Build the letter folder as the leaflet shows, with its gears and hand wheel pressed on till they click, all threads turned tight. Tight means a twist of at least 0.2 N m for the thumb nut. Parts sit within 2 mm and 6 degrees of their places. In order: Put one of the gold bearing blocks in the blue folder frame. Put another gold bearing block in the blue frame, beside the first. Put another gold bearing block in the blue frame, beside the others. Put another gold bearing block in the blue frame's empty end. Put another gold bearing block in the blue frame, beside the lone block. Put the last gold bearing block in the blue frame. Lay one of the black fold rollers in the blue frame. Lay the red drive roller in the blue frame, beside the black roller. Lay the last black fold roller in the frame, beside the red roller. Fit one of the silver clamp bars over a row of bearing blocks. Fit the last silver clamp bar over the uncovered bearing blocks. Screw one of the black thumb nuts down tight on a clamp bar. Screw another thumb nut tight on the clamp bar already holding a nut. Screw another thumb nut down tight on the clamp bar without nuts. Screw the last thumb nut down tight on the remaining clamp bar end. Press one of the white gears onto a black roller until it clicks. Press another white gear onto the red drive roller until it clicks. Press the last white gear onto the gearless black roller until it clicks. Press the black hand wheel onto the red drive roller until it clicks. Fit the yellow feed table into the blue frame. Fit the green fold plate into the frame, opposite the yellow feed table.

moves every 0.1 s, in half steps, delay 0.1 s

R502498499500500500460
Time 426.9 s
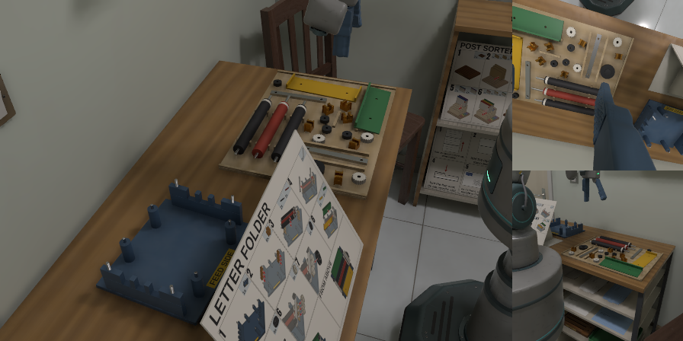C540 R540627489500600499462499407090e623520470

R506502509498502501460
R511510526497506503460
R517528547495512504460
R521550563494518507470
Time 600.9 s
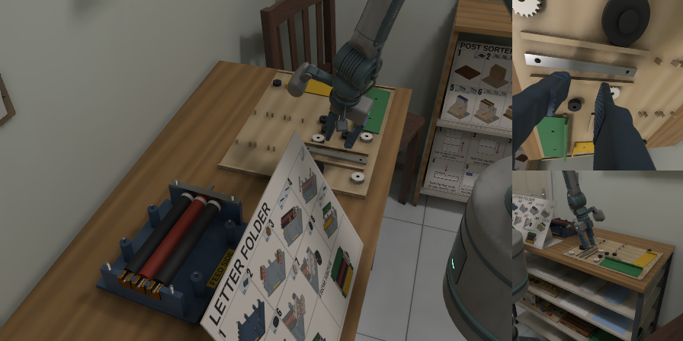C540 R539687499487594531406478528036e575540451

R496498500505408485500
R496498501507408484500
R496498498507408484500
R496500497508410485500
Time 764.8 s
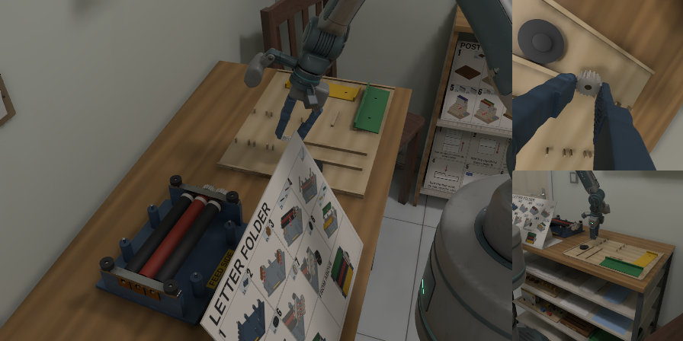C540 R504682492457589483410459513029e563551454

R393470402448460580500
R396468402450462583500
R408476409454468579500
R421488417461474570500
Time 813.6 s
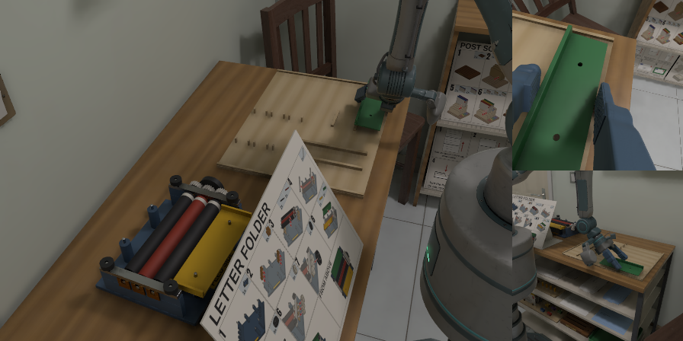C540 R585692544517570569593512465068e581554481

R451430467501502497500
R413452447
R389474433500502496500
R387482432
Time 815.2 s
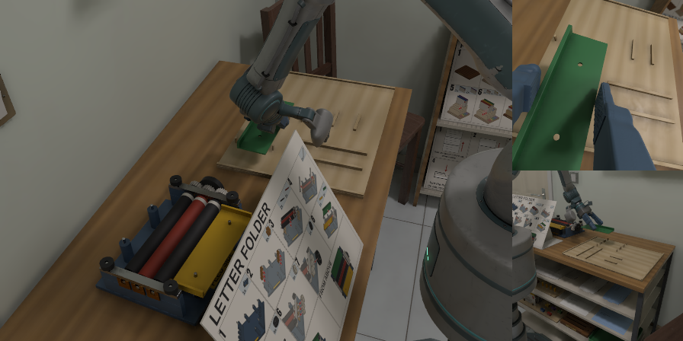C540 R505672491524570567592506461068e538548429

R403486412499500498500
R405486411
R407486408499500498500
R409486407
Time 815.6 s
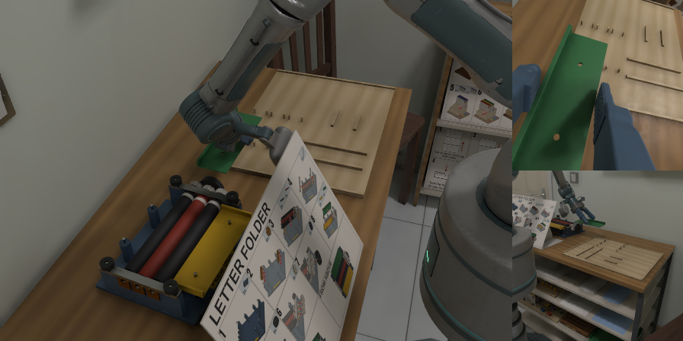C540 R485670473525570567592504461068e531555417

R410486404500502500500
R414488402
R415488402500502500500
R414486403499500498500
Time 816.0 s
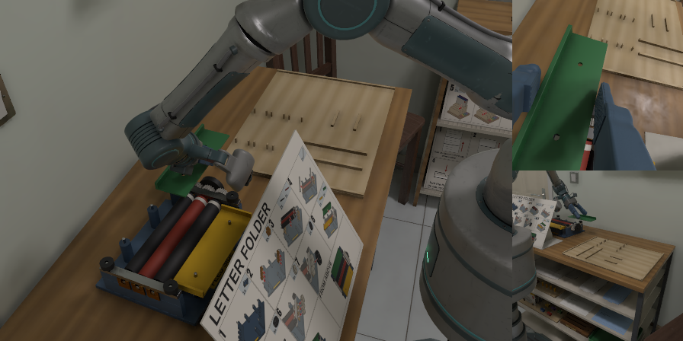C540 R466667452527570566591503460068e523565406

R415488405
R419494407500500500500
R433512423500502500500
R448528442
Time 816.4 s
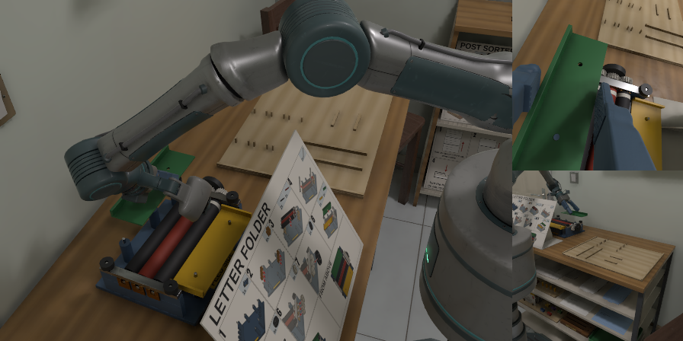C540 R449666432528571565591501459068e516583396

R471540469500500500500
R488538488500500500500
R500524500
hold
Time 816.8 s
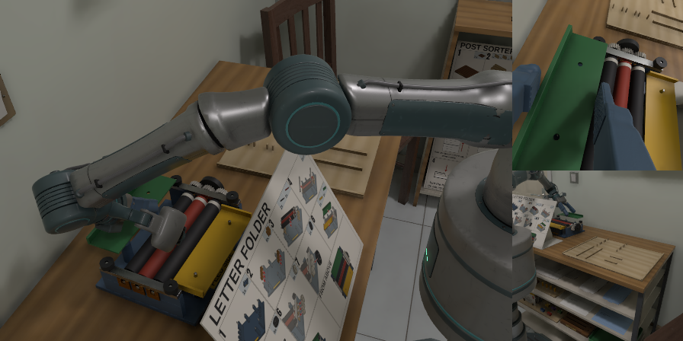C540 R443673426530571564591500458068e513595394

R503498503
hold
hold
hold
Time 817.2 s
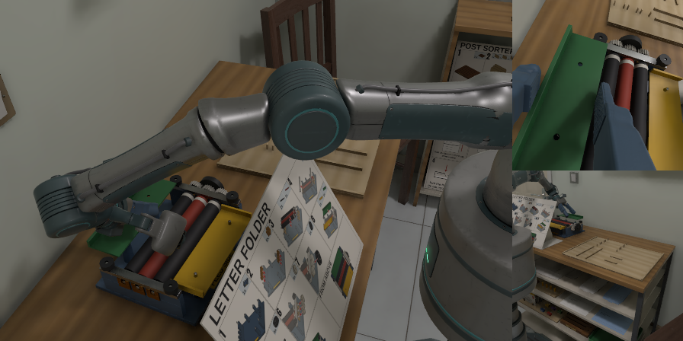C540 R443674426529571564591500458068e513596394

hold
R506496504
hold
R506496504
hold
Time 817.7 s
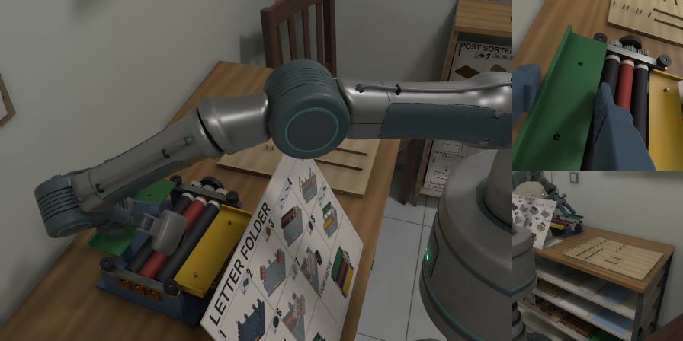C540 R443674426529571564591500458068e513596394

hold
R502498499
R504500498500502500500
R504510498
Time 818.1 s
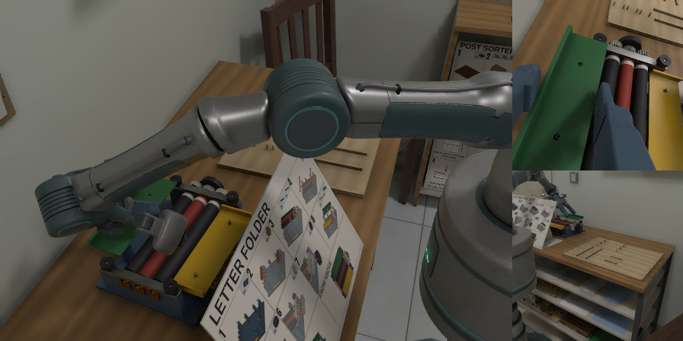C540 R443674426529571564591500458068e513596394

R504522500
R503524501
R503518503497500499500
R505512502
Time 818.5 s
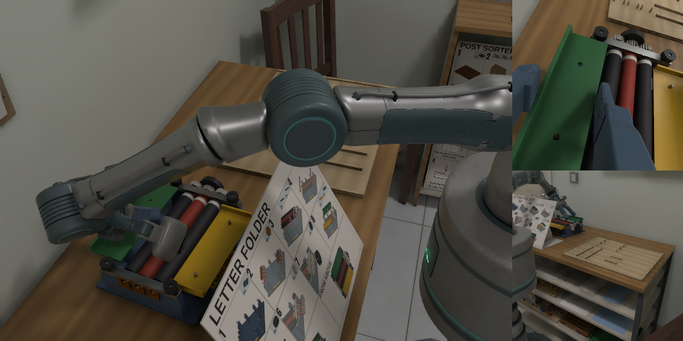C540 R443678426530570564591500458068e513600394

R505510502498500496500
hold
hold
R504500500
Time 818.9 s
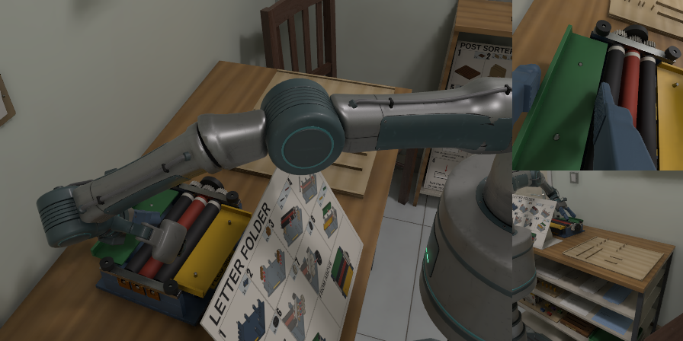C540 R443681426532571563590497458068e512604395

hold
hold
R504500500498500501510
R504500500498500501506
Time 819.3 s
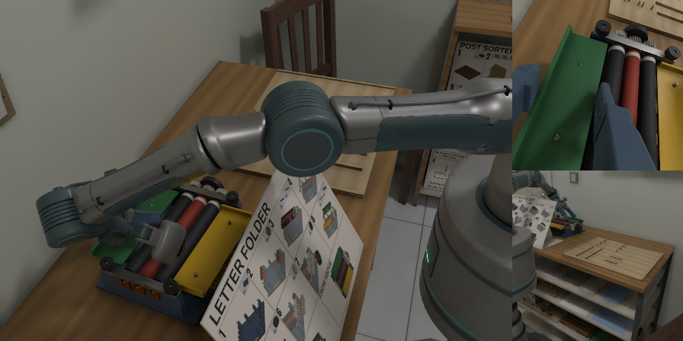C540 R443681426532570563590497457068e512604395

hold
hold
R504494500
R504488500
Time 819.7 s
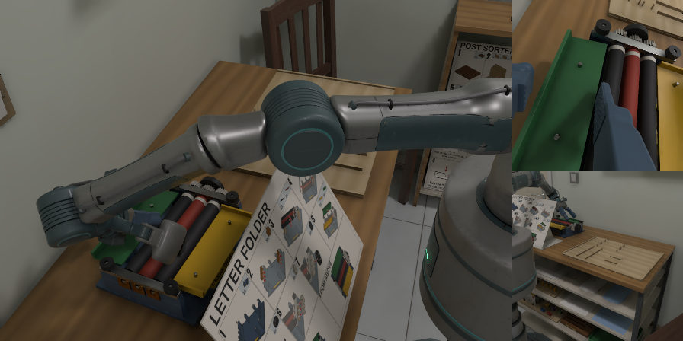C540 R443681426532571563590497457074e512604395

R506476499
R507462501
R505450502
R505446502
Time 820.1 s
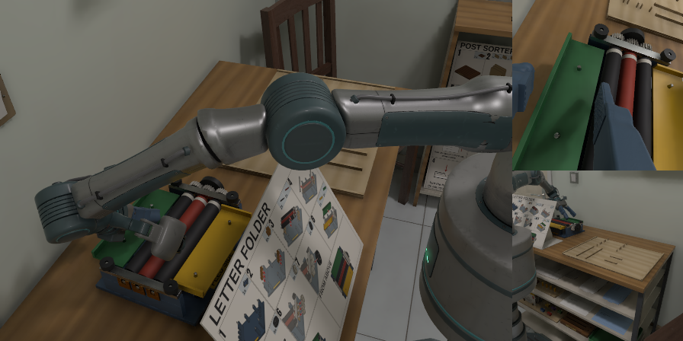C540 R443677426532571563591497458074e513600395

R509448500
R517448499
R523442498
R530432500
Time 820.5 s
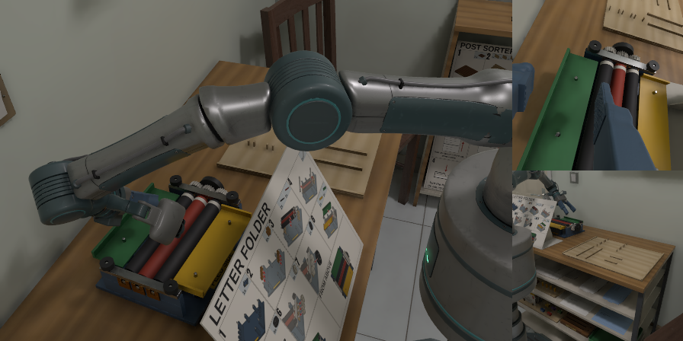C540 R445666426532571563591497458074e515588395

R532426499
R532424499
R530432498
R525444498
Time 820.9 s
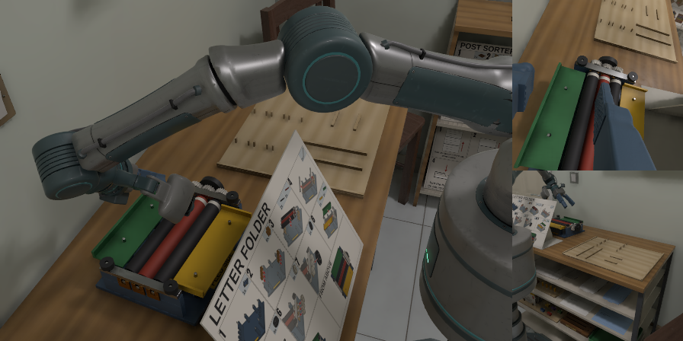C540 R451652425531571563591498458074e520572395

R517464499
R509482500
hold
hold
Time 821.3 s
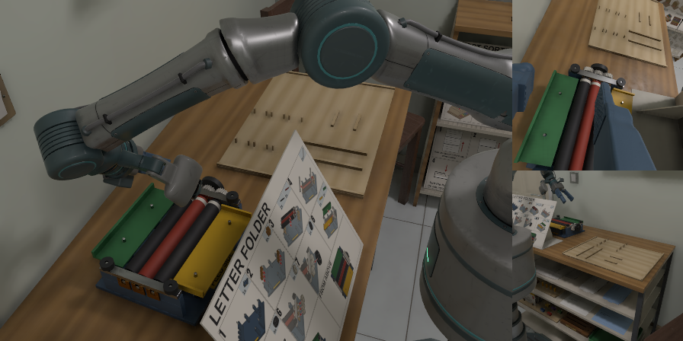C540 R453646425532571563591497458074e522569395

hold
hold
hold
hold
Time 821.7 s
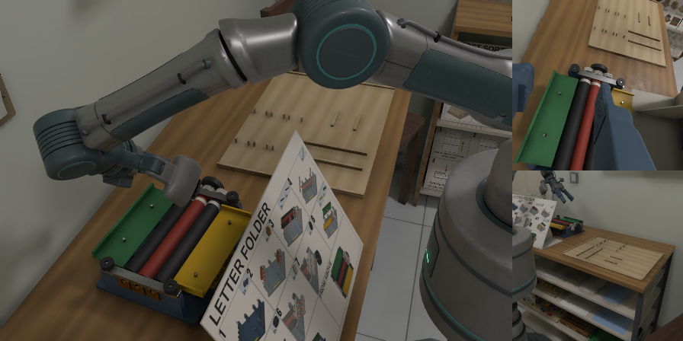C540 R453646425532571563590497458074e522569395

hold
hold
hold
hold
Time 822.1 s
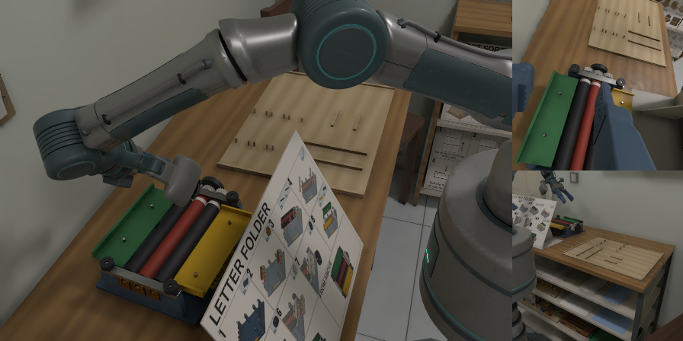C540 R453646425532571563590497458074e522569395

done
